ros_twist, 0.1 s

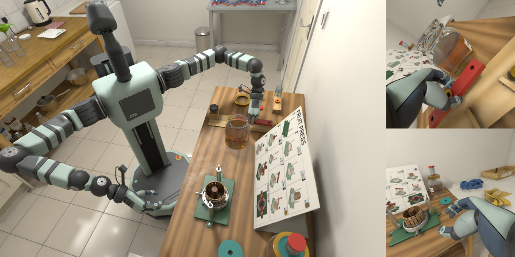R 520 -117 151, 5 82 -56, 100 -7 -1, 30, tips 12 18 104, 20 61 106, 5 61 105, -8 34 55. L 367 474 62, 0 0 -100, -69 72 0, 22, tips 13 -22 104, 20 -57 105, 6 -56 106, -8 -31 49. Base. Camera 920 -126 894, -61 29 -74, 53 84 -10

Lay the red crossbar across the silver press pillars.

right_twist: {linear: {x: -0.003, y: -0.001, z: 0.002}, angular: {x: 0.00, y: 0.00, z: 0.00}}
right_gripper: {position: 0.030}
right_thumb: {thumb_x: 0.000, thumb_y: 0.000, thumb_z: 0.000}
right_index: {index_x: 0.000, index_y: 0.000, index_z: 0.000}
right_middle: {middle_x: 0.000, middle_y: 0.000, middle_z: 0.000}
right_ring: {ring_x: 0.000, ring_y: 0.000, ring_z: 0.000}
left_twist: {linear: {x: -0.003, y: -0.001, z: 0.227}, angular: {x: 0.00, y: -0.01, z: 0.32}}
left_gripper: {position: 0.007}
left_thumb: {thumb_x: 0.000, thumb_y: 0.000, thumb_z: 0.000}
left_index: {index_x: 0.000, index_y: 0.000, index_z: 0.000}
left_middle: {middle_x: 0.000, middle_y: 0.000, middle_z: 0.000}
left_ring: {ring_x: 0.000, ring_y: 0.000, ring_z: 0.000}
cmd_vel: {linear: {x: 0.000, y: 0.000}, angular: {z: 0.00}}
